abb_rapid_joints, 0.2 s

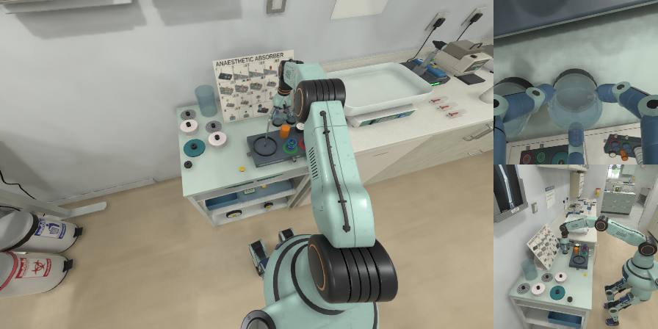R joints 18 58 47 4 67 -63, 623 -213 47, 0 1 -100, 72 69 0, 49, tips 0 -33 145, 28 17 146, -27 16 145. Torso joints 249. Base. Head -20 59. Camera 38 187 681, 49 -18 -86, -34 -94 0
MoveAbsJ [18.3,58.3,47.0,3.5,66.5,-63.4], vmax, fine, tool0;
g_MoveTo 49.3;
Set_thumb [0.0,-33.4,145.4];
Set_index [28.2,16.6,145.6];
Set_middle [-27.3,16.1,145.2];
Set_torso [248.8];
Set_base [0.0,0.0,0.0];
Set_head [-20.2,58.8];

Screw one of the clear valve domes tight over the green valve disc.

MoveAbsJ [18.4,56.9,47.7,3.5,67.2,-63.4], vmax, fine, tool0;
g_MoveTo 34.3;
Set_thumb [0.0,-2.6,131.8];
Set_index [-8.2,-5.2,122.9];
Set_middle [8.3,-4.8,122.7];
